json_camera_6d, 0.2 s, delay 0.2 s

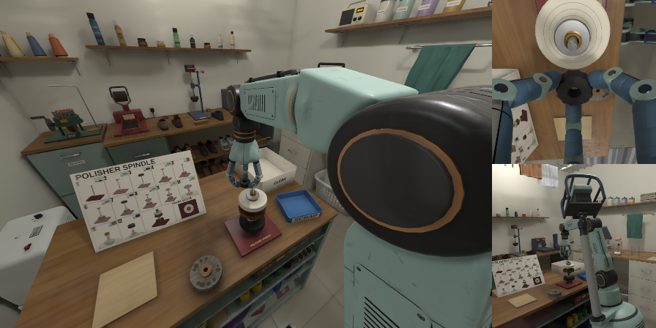R -4 57 535, 0 85 53, -6 53 -85, 30, tips 0 -22 146, 20 12 146, -20 11 146. Base. Camera 613, 0 -84 -54
{"arm": {"position": [-0.004, 0.057, 0.535], "rotation": [0.998, 0.036, -0.052, -0.063, 0.525, -0.848], "gripper": 0.030, "thumb": [0.000, -0.022, 0.146], "index": [0.020, 0.012, 0.146], "middle": [-0.020, 0.011, 0.146]}, "base": [0.000, 0.000, 0.000]}

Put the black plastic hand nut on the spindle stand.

{"arm": {"position": [0.025, 0.056, 0.554], "rotation": [1.000, -0.003, 0.009, 0.010, 0.533, -0.846], "gripper": 0.015, "thumb": [0.000, -0.007, 0.140], "index": [0.001, 0.001, 0.135], "middle": [-0.001, 0.000, 0.136]}, "base": [0.000, 0.000, 0.000]}
